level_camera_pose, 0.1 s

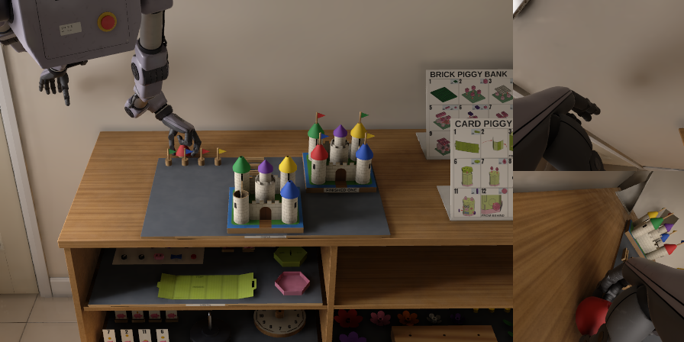R -259 1228 2159, 0 95 -30, 100 0 -1, 50, tips 15 14 124, 23 79 125, 5 79 125, -11 40 65, -27 38 59. L -677 1067 2267, 0 100 0, 51 0 -86, 96, tips 15 12 123, 26 -105 124, 5 -106 125, -16 -106 122, -40 -102 103. Base. Camera 1251, 0 52 86, 100 1 0
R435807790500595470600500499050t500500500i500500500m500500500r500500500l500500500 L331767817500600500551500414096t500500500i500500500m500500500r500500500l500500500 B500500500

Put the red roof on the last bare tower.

R435807790500595470600500499032t501514498i500494499m500494498r500500497l500500497
